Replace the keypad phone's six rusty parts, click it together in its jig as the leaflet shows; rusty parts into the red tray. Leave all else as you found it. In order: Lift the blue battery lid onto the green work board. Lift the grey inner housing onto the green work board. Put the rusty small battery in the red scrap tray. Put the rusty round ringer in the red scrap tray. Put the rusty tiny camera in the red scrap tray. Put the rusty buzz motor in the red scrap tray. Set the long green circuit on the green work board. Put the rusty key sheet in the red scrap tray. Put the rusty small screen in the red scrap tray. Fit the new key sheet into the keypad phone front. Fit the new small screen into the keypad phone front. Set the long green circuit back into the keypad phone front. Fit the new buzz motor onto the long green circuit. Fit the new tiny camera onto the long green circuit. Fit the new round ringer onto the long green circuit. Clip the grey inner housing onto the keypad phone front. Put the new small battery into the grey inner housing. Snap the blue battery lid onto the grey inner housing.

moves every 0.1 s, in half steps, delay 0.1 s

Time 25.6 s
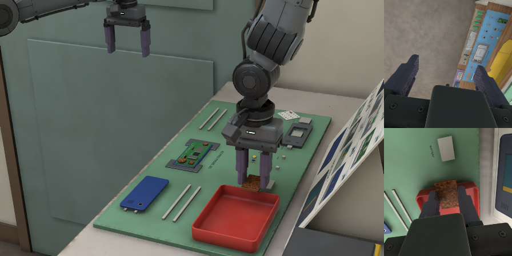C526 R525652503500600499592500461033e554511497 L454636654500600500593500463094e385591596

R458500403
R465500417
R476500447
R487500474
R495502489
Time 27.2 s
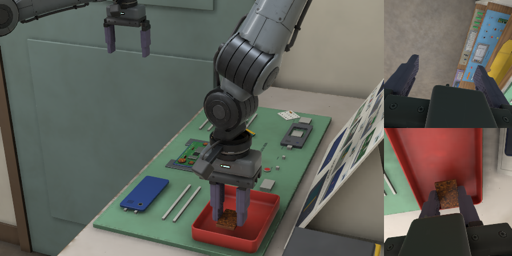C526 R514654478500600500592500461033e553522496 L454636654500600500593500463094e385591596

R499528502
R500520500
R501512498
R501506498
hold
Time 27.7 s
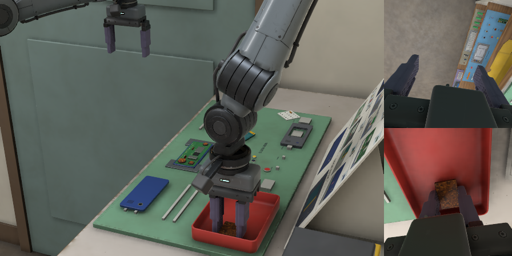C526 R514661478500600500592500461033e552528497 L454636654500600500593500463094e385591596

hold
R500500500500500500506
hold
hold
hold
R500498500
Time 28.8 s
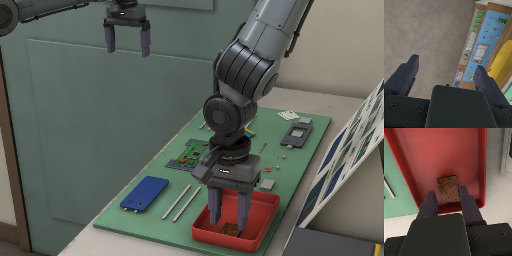C526 R513655479500600499592500461039e553524496 L454636654500600500593500463094e385591596

R476488563500522500500
R468498589502528501500
R462500600500534500500
R461500607500536500500
R460500611500536500500
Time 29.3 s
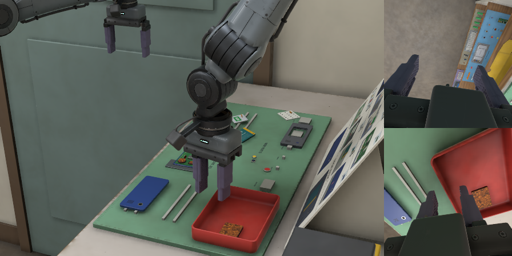C526 R506652500500600500579500439039e553521497 L454636654500600500593500463094e385591596

R460500611500538500500
R460500608500538500500
R460500608500536500500
R461500607500536500500
R465502593500532500500
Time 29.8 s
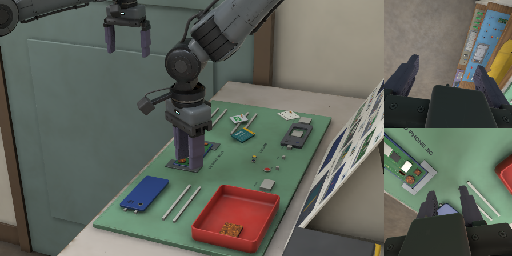C526 R495652530500600500553500415039e554532504 L454636654500600500593500463094e385591596

R473508574500526500500e494556554
R484520545500516500500
R494528520500508500500
R498524503
R498514499
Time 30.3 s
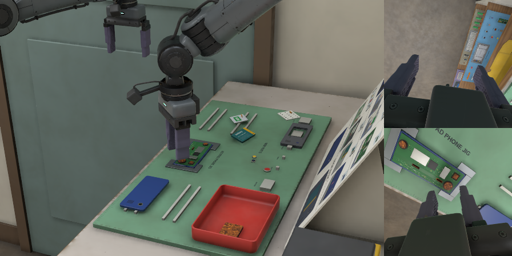C526 R490656545500600500538500407039e552545515 L454636654500600500593500463094e385591596

R498506499
hold
hold
R501504498500498500478
R503508499
R501508498
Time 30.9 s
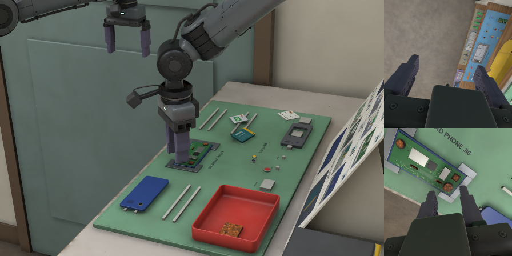C526 R489658545500600500538500408039e552546515 L454636654500600500593500463094e385591596

R500506500
R500506500
R499506502
R500506500
R500506500
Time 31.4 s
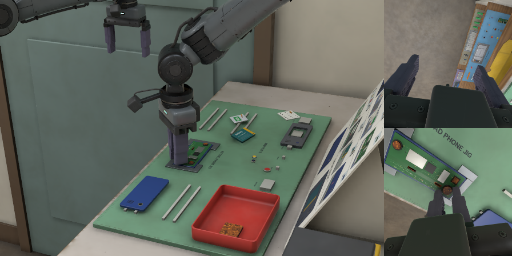C526 R490660544500600500539500408017e551547516 L454636654500600500593500463094e385591596

hold
hold
R500500500500498500497
hold
R500500500500500500496
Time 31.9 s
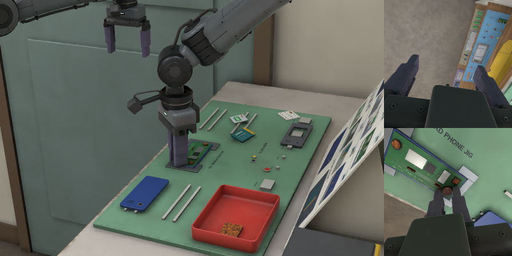C526 R490661544500600500540500408017e551548516 L454636654500600500593500463094e385591596

hold
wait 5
R500498500
R500494500
R503484499
R505474493500498500500
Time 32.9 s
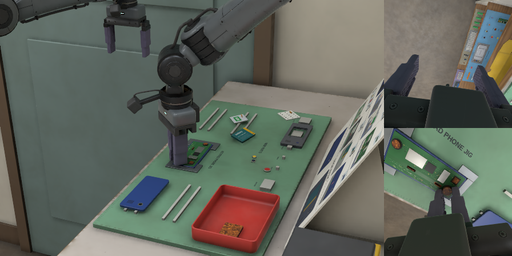C526 R490660544500600500539500408015e551547516 L454636654500600500593500463094e385591596

R515464474499486502500
R531462448500474500500
R547476421500462500500
R557492399500450500500
R563498391500446500500
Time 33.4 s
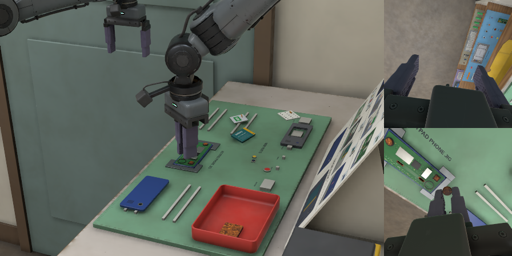C526 R495652536500600500552500414015e554534507 L454636654500600500593500463094e385591596

R566500390500446500500
R563500395500446500500
R555500406500452500500
R538500434500466500500
R521500463500482500500
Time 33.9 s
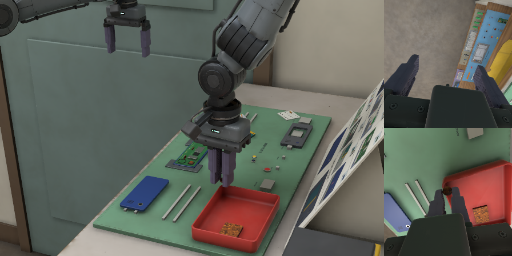C526 R513652505500600500589500454015e554517498 L454636653500600500593500463094e385591596

R509504484500492500500
R503506495
R500506500
R499506502
hold
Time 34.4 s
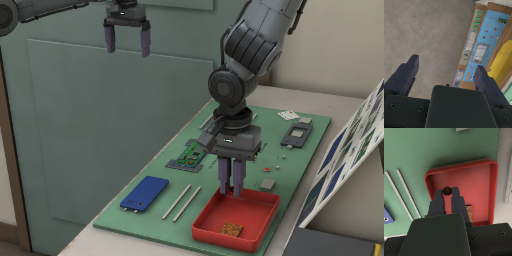C526 R516653500500600500592500462015e554516497 L454636654500600500593500463094e385591596

R500502500
hold
hold
R500512500
R500524500
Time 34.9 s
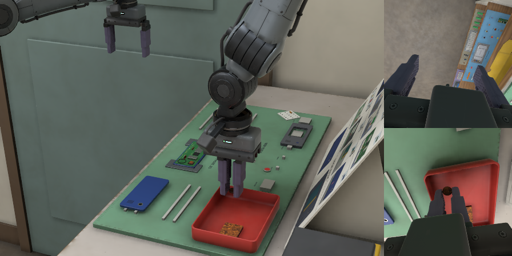C526 R516654500500600500592500461015e554517497 L454636654500600500593500463094e385591596

R497530501
R498528499
R500520500
R502514501
hold
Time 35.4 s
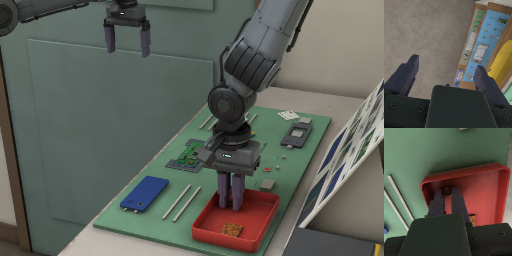C526 R515661500500600500592500461015e554523499 L454636654500600500593500463094e385591596

hold
hold
R500500500500500500506
hold
hold
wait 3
